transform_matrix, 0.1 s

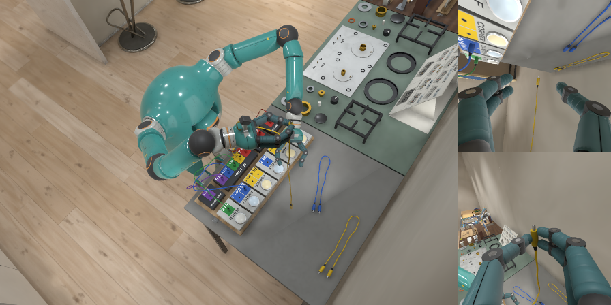R 637 -88 669, 64 76 -9, 77 -64 2, 6, tips 0 -12 145, 12 11 146, -12 12 146. L 570 48 149, 42 -73 -54, 87 50 -1, 70, tips 0 44 145, 12 -43 146, -12 -43 146. Base. Camera 916 -516 1475, -39 30 -87, 77 62 -13
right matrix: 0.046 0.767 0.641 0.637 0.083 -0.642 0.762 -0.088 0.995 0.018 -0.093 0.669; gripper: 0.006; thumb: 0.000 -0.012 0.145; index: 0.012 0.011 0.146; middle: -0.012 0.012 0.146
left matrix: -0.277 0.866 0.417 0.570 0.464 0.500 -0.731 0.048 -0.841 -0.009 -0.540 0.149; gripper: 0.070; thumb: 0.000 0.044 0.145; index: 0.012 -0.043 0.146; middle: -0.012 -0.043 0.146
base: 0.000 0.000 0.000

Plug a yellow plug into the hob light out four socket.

right gripper: 0.000; thumb: 0.000 0.005 0.137; index: 0.012 -0.001 0.141; middle: -0.012 -0.001 0.141
left matrix: -0.277 0.866 0.417 0.570 0.464 0.500 -0.731 0.048 -0.841 -0.010 -0.540 0.149
